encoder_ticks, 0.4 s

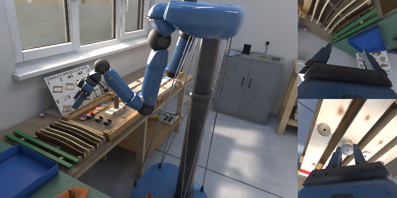R joints 43 21 81 0 -102 1, 434 -548 85, 0 0 -100, 70 71 0, 37. L joints 40 1 140 0 -106 0, 386 475 281, 44 37 -82, -65 76 0, 94. Torso joints 709. Base. Camera -389 1230 790, 40 -82 -41, -88 -47 7
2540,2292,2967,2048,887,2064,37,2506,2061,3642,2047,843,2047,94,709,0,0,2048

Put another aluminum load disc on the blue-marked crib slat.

2540,2292,2951,2048,902,2063,27,2506,2061,3642,2047,843,2047,94,709,0,0,2048
